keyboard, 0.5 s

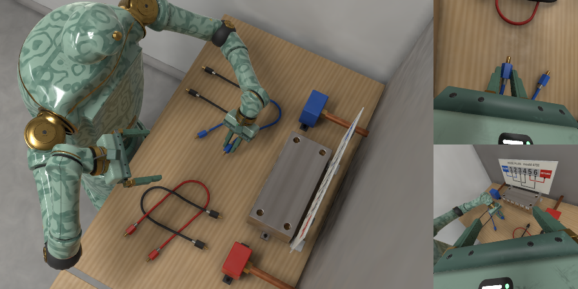R -139 1130 435, 82 50 29, 29 8 -95, 110. L 80 1539 629, -35 84 -42, -78 -1 62, 21. Base. Camera 2415, 2 92 38, 100 -2 0

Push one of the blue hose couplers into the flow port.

L> d86 r21 w83 i1 q44 x21
